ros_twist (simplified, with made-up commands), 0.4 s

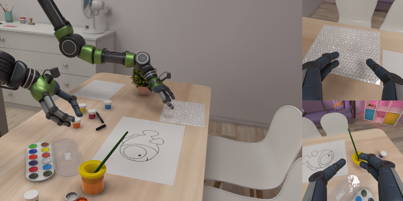R 550 -303 212, 79 -7 -61, -8 -100 0, 32, tips 0 -25 145, 12 24 147, -12 24 147. L 759 259 67, 64 19 -75, 19 -98 -9, 65, tips 0 42 145, 12 -40 147, -12 -40 147. Camera 909 -950 569, -19 91 -38, 97 23 6

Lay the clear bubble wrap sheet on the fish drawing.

right_twist: {linear: {x: 0.000, y: 0.000, z: 0.000}, angular: {x: 0.00, y: 0.00, z: 0.00}}
right_gripper: {position: 0.032}
right_thumb: {thumb_x: 0.000, thumb_y: 0.000, thumb_z: 0.000}
right_index: {index_x: 0.000, index_y: 0.000, index_z: 0.000}
right_middle: {middle_x: 0.000, middle_y: 0.000, middle_z: 0.000}
left_twist: {linear: {x: 0.001, y: -0.005, z: -0.028}, angular: {x: 0.00, y: -0.01, z: 0.01}}
left_gripper: {position: 0.065}
left_thumb: {thumb_x: 0.000, thumb_y: 0.000, thumb_z: 0.000}
left_index: {index_x: 0.000, index_y: 0.000, index_z: 0.000}
left_middle: {middle_x: 0.000, middle_y: 0.000, middle_z: 0.000}
